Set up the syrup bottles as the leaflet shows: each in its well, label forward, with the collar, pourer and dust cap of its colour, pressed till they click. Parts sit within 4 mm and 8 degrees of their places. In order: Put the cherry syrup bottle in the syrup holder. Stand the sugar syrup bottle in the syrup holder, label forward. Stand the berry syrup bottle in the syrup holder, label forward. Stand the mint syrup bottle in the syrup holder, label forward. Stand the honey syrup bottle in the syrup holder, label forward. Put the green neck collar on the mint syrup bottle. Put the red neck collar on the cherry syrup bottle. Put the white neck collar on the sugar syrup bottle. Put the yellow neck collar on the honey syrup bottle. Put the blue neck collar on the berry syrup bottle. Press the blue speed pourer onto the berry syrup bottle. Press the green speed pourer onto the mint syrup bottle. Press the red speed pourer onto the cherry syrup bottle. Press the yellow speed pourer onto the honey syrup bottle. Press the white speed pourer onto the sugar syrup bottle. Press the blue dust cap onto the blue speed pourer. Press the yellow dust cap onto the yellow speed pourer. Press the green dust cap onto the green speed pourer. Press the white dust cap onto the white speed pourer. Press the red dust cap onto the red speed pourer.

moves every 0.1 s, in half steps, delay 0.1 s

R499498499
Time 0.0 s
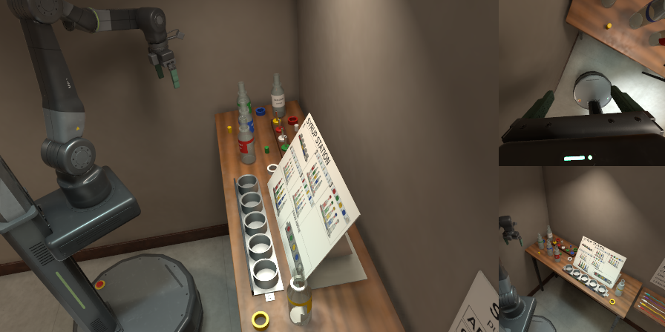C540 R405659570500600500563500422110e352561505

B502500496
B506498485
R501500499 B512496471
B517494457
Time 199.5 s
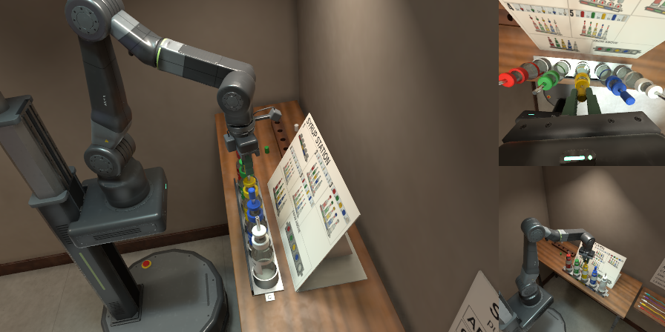C540 R480664439500600500531500405016e404561470

R499514501
R499514501
hold
R500506503
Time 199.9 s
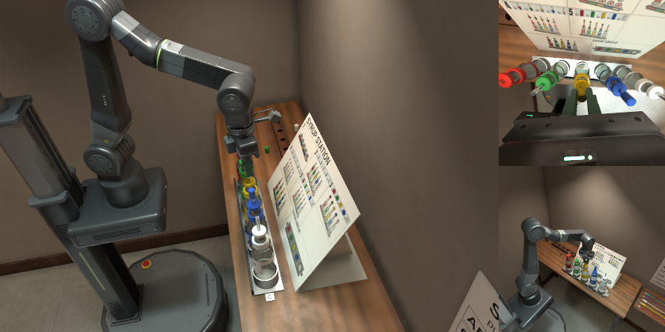C540 R480664438501600500531500405016e405561470

R500498503
R500492503
R499486501
hold
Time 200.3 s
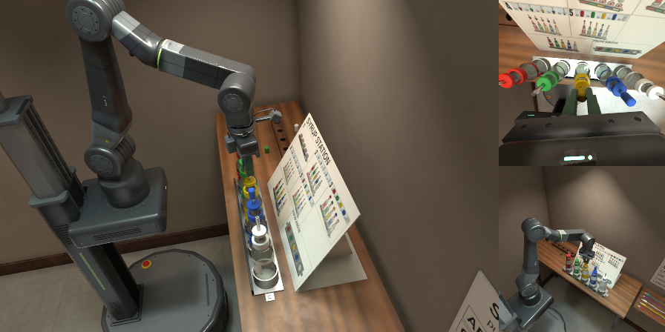C540 R480663439500600500531500405016e404561470

hold
hold
R497504503
R497508503500500500519
R499506501
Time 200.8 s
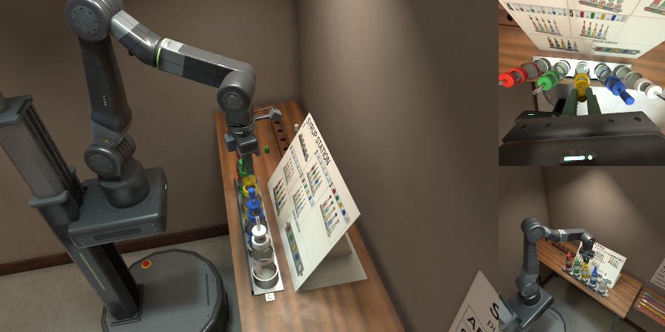C540 R480664439500600500531500405016e404561470

hold
hold
hold
hold
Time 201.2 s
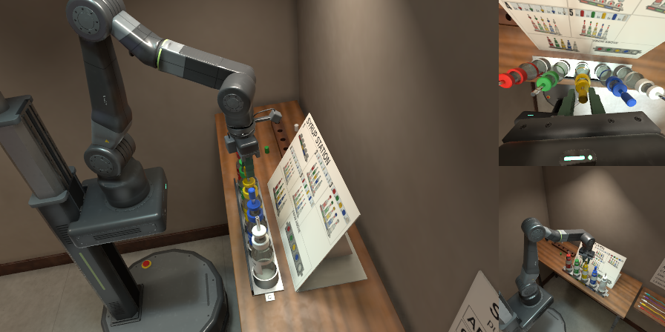C540 R480664439500600500531500405035e405561470

hold
hold
R500470506500500500503
R509448516
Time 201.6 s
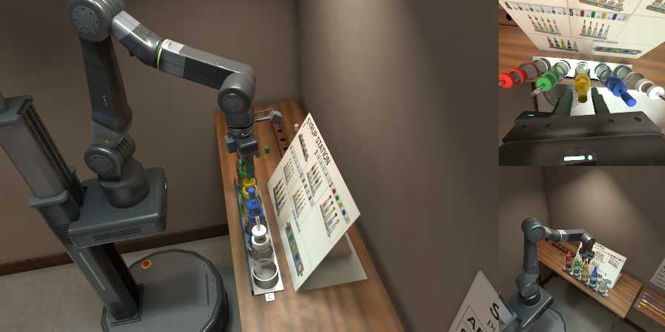C540 R480664439500600500531500405038e404561471

R531466542
R554504570
R562532585
R556544587
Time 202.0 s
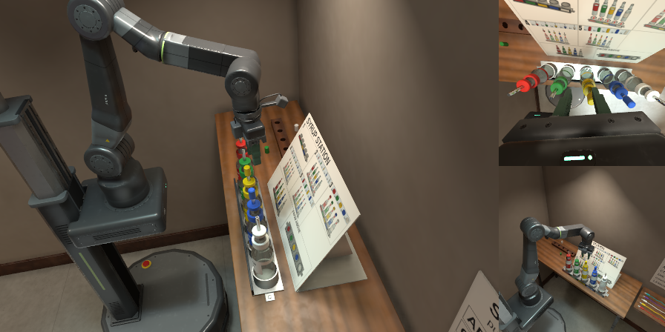C540 R490660452500600500531500405038e409563474

R544548590
R532548593
R519548597
R507550599
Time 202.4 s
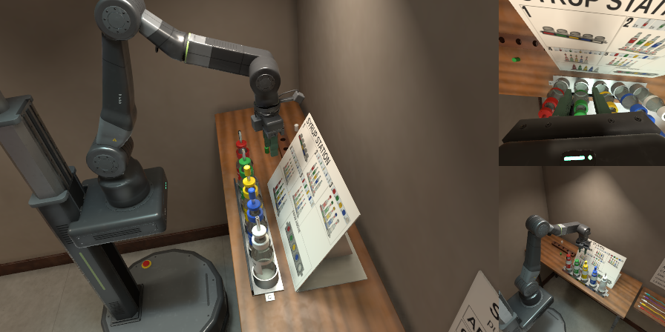C540 R497670469500600500531500405038e418566481

R497548600
R490548602
R486546600
R483546600
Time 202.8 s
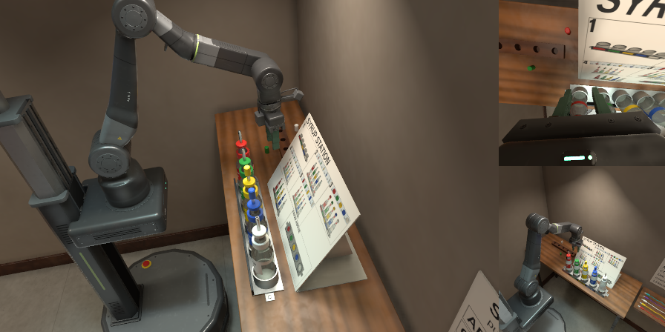C540 R497680490500600499531500405038e421569490

R483544600
R483546600
R483550597
R483554594
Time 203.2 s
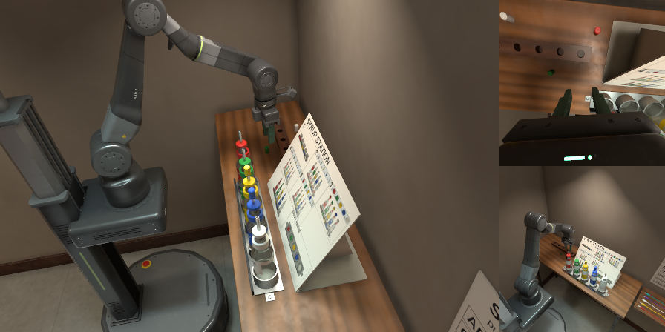C540 R494691512500600499531499405038e425573501

R485562587
R487570577
R491570552
R493560528
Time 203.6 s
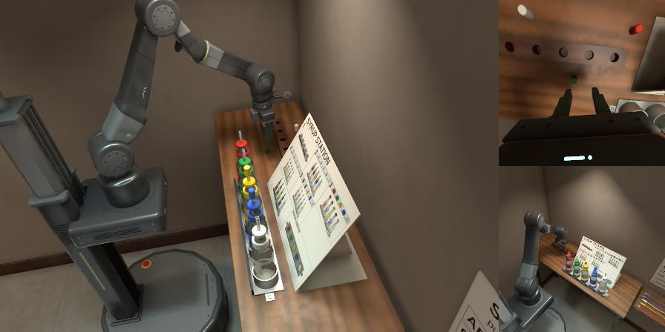C540 R491705530500600499531499405038e431580512

R495534510
hold
R499498499
hold
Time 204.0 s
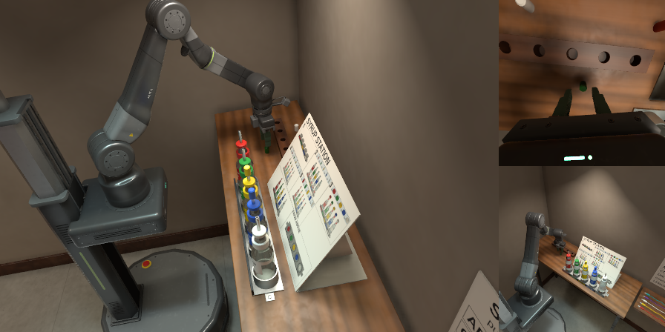C540 R491711532500600500531500405038e432583514

hold
hold
R499498496
hold
R499498496
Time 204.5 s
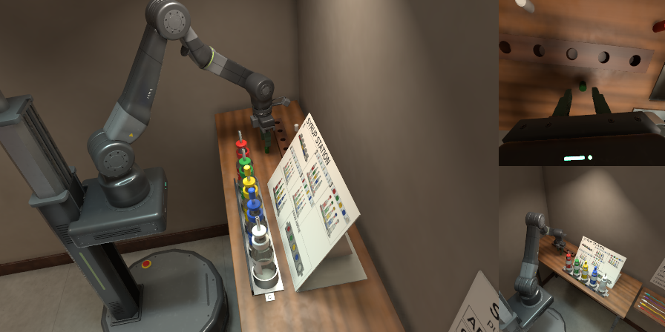C540 R491711532500600500531500405038e433583514

hold
hold
R499498499
R499510499
R499532499
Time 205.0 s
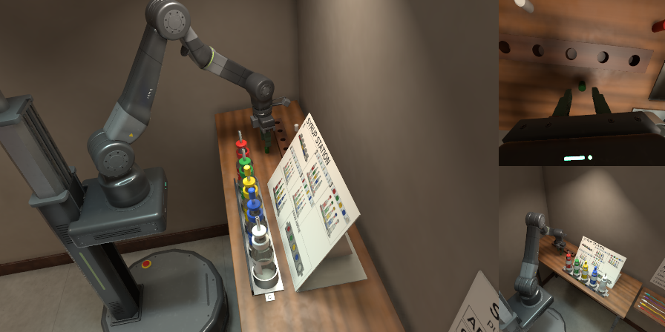C540 R491712532500600500531500405038e433583514

R499546499
R499544499
R497530500
hold
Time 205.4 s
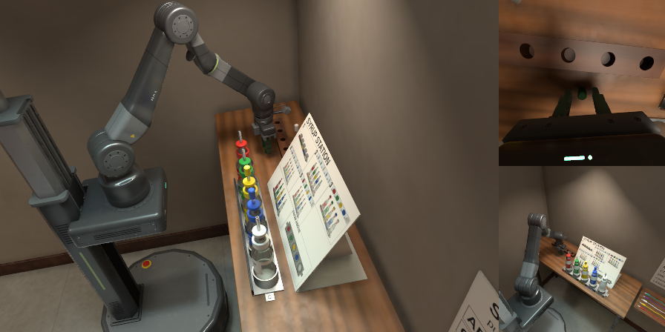C540 R491721532500600500531500405038e437588517

hold
hold
R499498499500500500462
hold
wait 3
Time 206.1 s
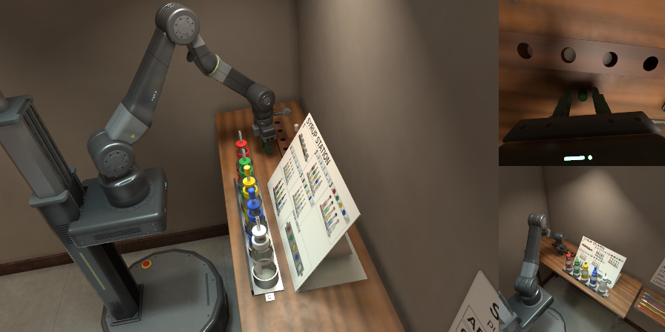C540 R491721532500600500531500405020e437588517

hold
hold
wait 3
R500472489
R501444477
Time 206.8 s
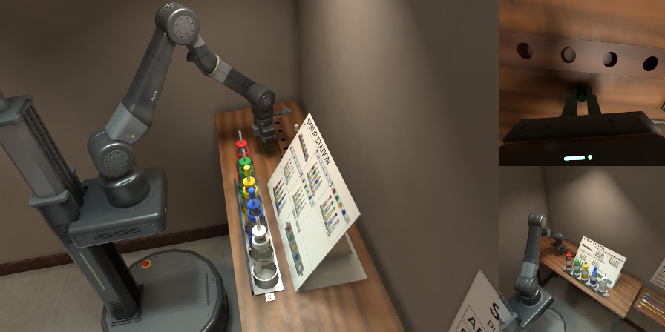C540 R491718531500600500531500405016e437587516

R505426455
R505424435
R509424421
R509428415
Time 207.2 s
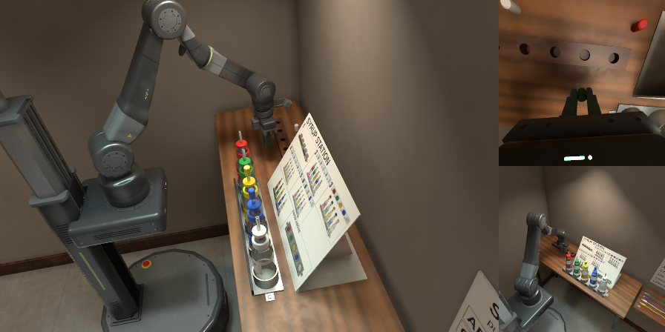C540 R493704519500600500531500405016e430577505

R511434414
R511436414
R509434415
R508434414
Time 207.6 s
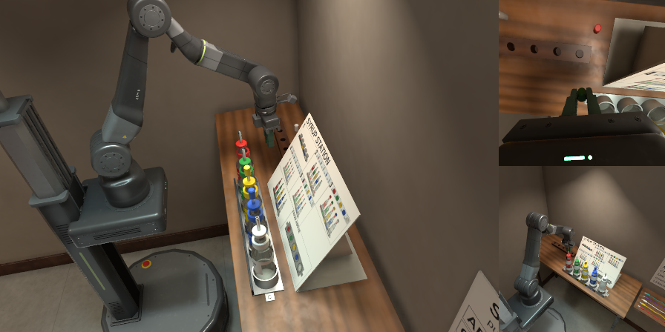C540 R495690501500600500531500405016e424571494

R503434415
R498432415
R489430417
R479430421
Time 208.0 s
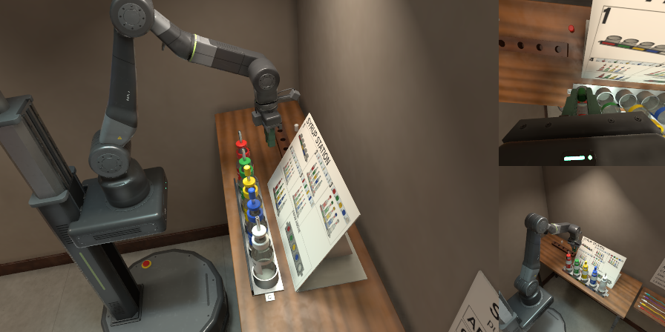C540 R495675483500600500531500405016e417566485

R465430426
R453432432
R442434437
R437440444
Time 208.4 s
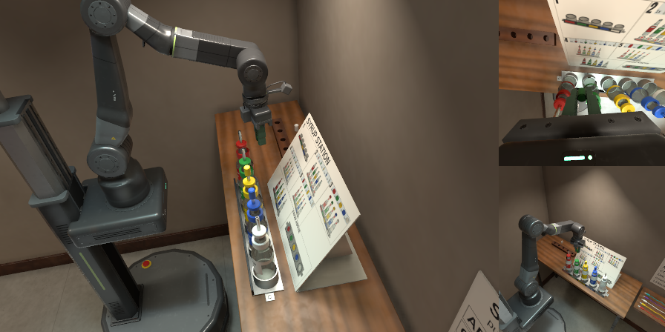C540 R486661468500600500531500405016e403561478

R442460455
R455482466
R474494481
hold
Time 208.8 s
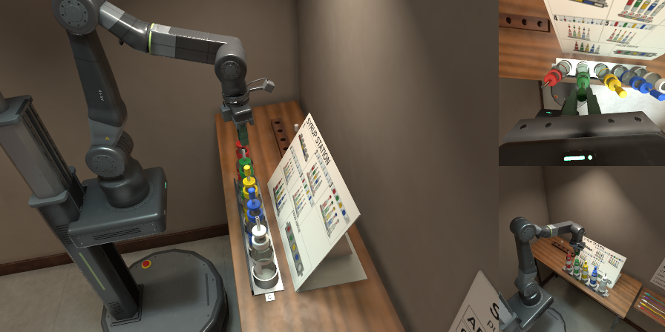C540 R476655460500600500531500405016e393558476

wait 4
R499500501
hold
hold
hold
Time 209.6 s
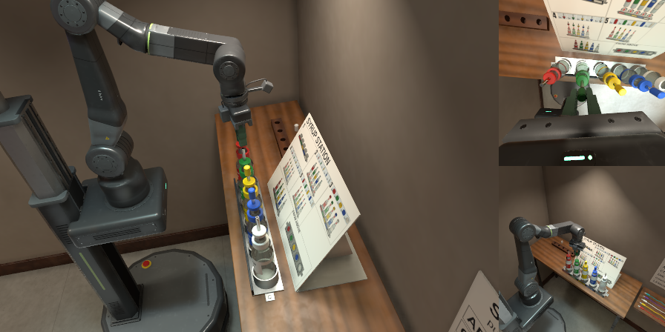C540 R476655460500600500531500405016e394558476

R499504501
R499510501
R500518500
R500522500
R499524501
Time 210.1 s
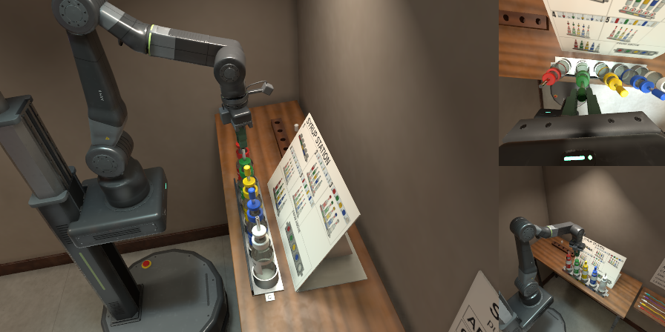C540 R477659460500600500531500405016e395559476

R499524501
R499524501
R500522500
R499518501
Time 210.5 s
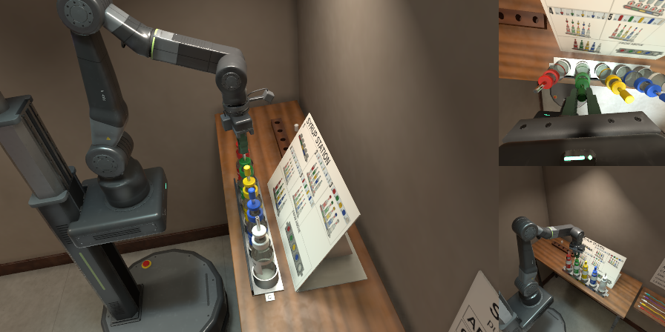C540 R477664460500600500531500405016e398559477

R497516500
hold
hold
R500508503
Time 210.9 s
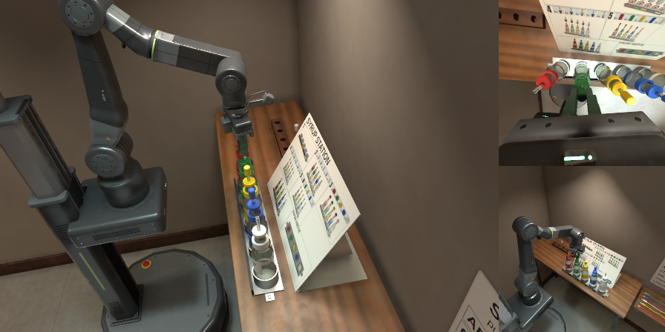C540 R477664460500600500531500405016e398559476

R500500503
R499494501
R499488501
hold
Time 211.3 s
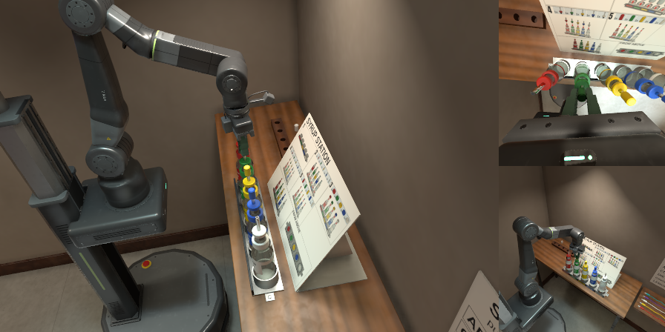C540 R477664460500600500531500405016e397559477

hold
hold
R499504501
R497508500500500500519
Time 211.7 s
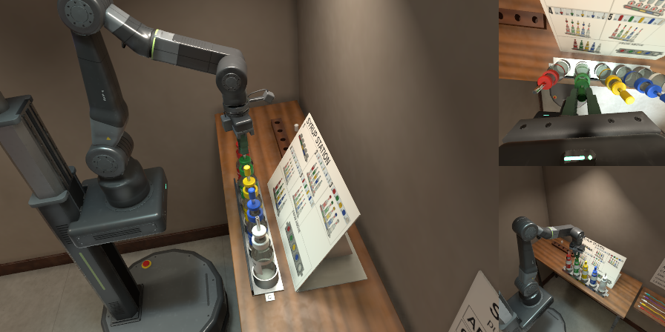C540 R477663460500600500531500405016e397559477

R497506500
hold
R499500501
hold
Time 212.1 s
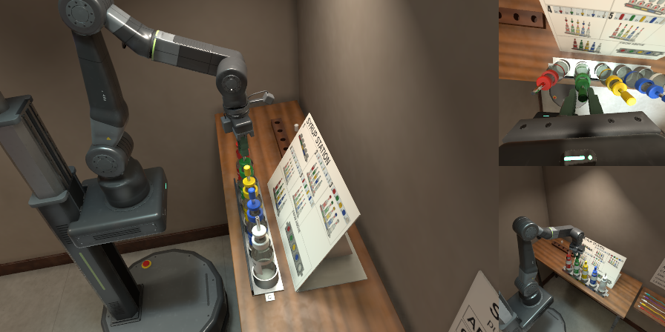C540 R477664460500600500531500405035e398559477

hold
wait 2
R499470501500500500503
R501444507
R511440533
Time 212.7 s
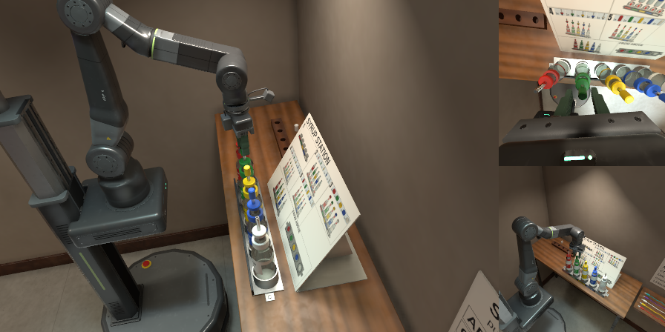C540 R477657462500600500531500405035e395559477

R524458562
R535490582
R539522589
R539542589
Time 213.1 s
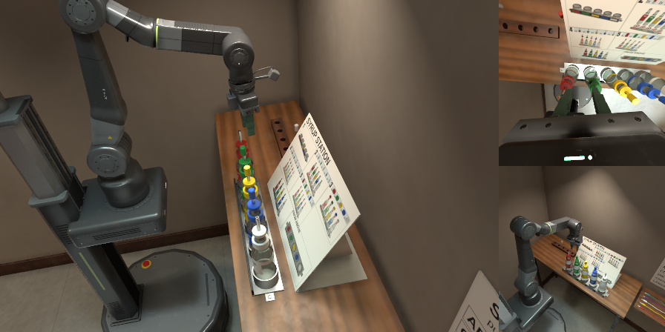C540 R485656479500600499531499405038e399560480

R538548585
R536552584
R536552586
R536550586
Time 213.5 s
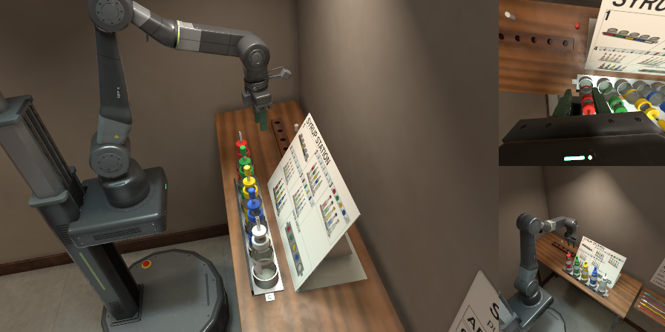C540 R492666495500600499531499405038e411564488

R535550585
R536550584
R536550584
R536550584
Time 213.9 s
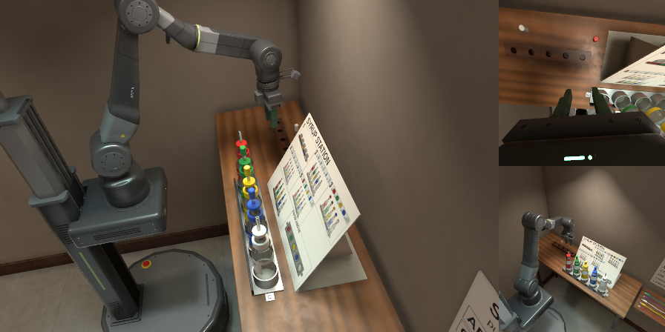C540 R500677513500600499531499405038e422571498

R533550583
R533550583
R535550585
R536550584
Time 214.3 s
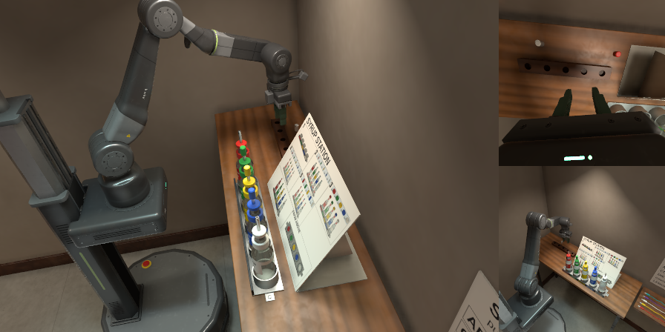C540 R508688532500600499531499405038e433580509

R536550584
R535550582
R535550582
R534552581
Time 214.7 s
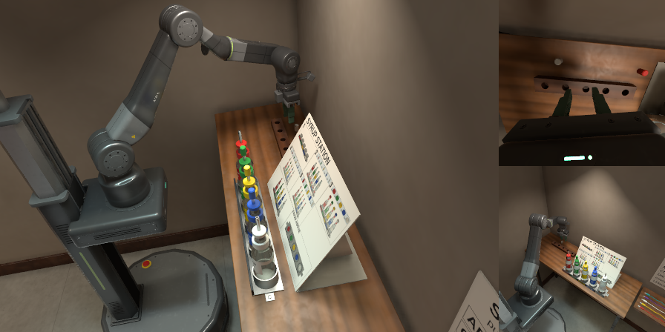C540 R517701552500600499531499405038e441594521

R532554576
R526550560
R518542540
R508524517
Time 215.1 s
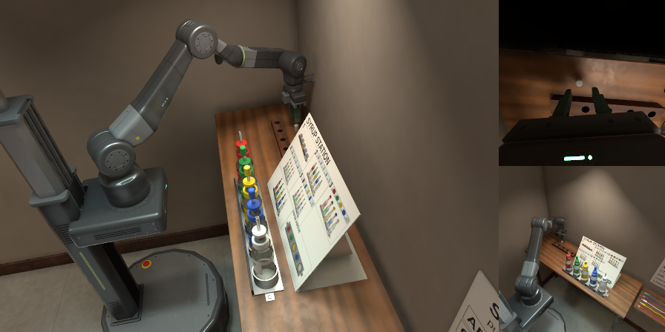C540 R522710563500600499531499405038e447607530

hold
hold
R499498499
R499502499
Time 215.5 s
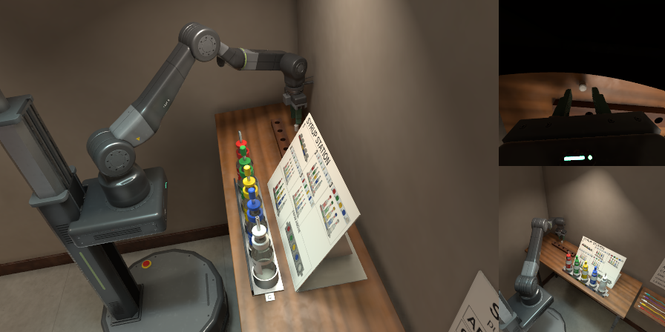C540 R522712564500600499531500405038e448608531

R499520499
R499540496
R499546496
R500538497
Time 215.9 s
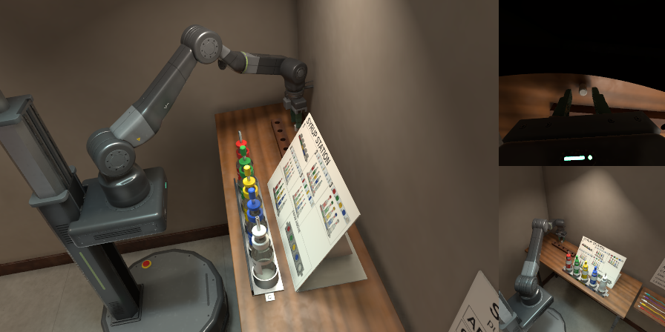C540 R522719564500600499531500405038e450612532

R499520499
hold
hold
R499498499501500499462
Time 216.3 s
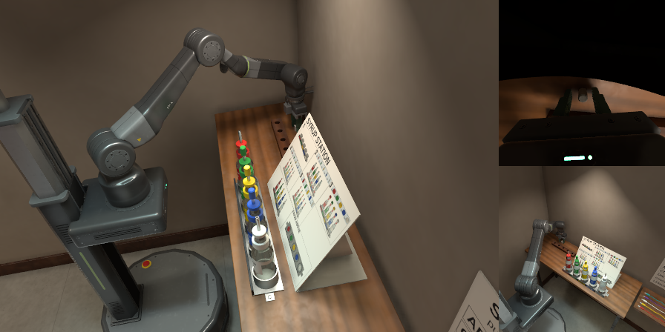C540 R522721564500600499531500405038e450613532

R499498499
hold
hold
R497498497
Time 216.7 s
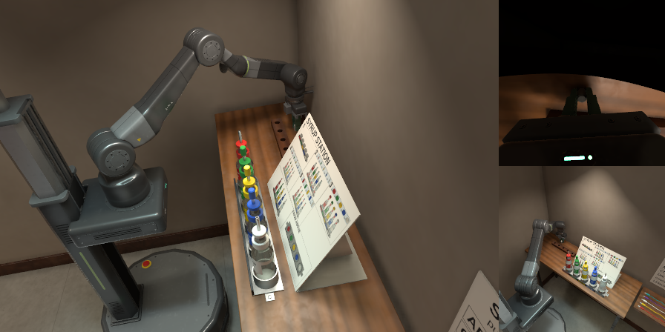C540 R522721564500600500531500405016e450613532

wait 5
R499498496
hold
hold
hold
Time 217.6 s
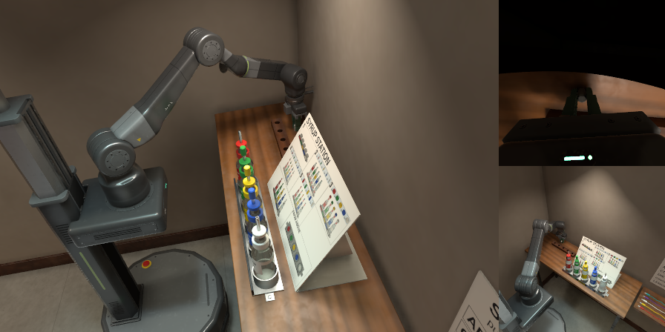C540 R522721564500600500531500405016e450613532

R499468499
R497434497
R497406497
R496398493
